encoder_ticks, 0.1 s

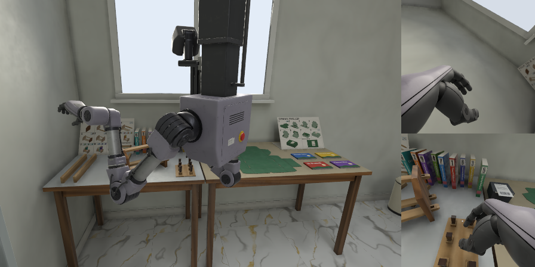R joints -8 -5 138 -17 -94 62, 396 -290 899, 32 35 -88, 49 -86 -16, 15, tips 15 25 125, 22 67 125, 5 44 74, -11 40 66, -27 38 60. L joints 31 13 132 6 -74 0, 580 314 1224, 79 11 -61, -62 11 -78, 42, tips 15 -18 124, 23 -75 126, 5 -75 125, -13 -76 122, -34 -76 110. Torso joints 419. Base. Camera -446 741 1438, 56 -78 -28, -81 -59 2
1957,1993,3614,1851,978,2756,15,15,25,125,22,67,125,5,44,74,-11,40,66,-27,38,60,2402,2194,3549,2115,1210,2049,42,15,-18,124,23,-75,126,5,-75,125,-13,-76,122,-34,-76,110,419,0,0,2048

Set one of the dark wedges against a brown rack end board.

1963,1998,3610,1853,978,2760,15,15,25,125,22,68,125,5,44,74,-11,40,66,-27,38,60,2407,2189,3543,2113,1212,2045,42,15,-18,124,23,-75,126,5,-75,125,-13,-75,122,-34,-76,110,419,-31,17,2027
